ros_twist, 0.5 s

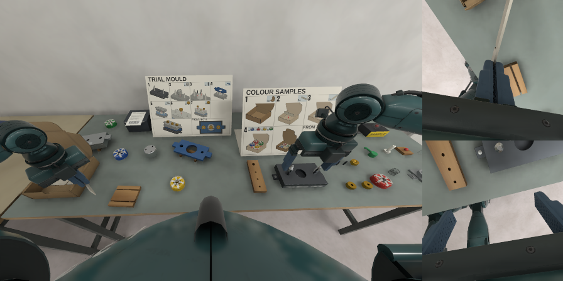R 347 -282 178, -1 -1 -100, -1 -100 1, 110. L 334 420 107, 1 1 -100, 79 -61 0, 2. Base. Head 0 46. Camera 110 0 532, 70 0 -72, 0 -100 0

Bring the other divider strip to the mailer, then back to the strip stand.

right_twist: {linear: {x: 0.000, y: 0.000, z: 0.000}, angular: {x: 0.00, y: 0.00, z: 0.00}}
right_gripper: {position: 0.110}
left_twist: {linear: {x: -0.034, y: -0.131, z: -0.006}, angular: {x: 0.00, y: 0.00, z: 0.72}}
left_gripper: {position: 0.004}
cmd_vel: {linear: {x: 0.000, y: 0.000}, angular: {z: 0.000}}
head: {pan: 0.00, tilt: 0.00}
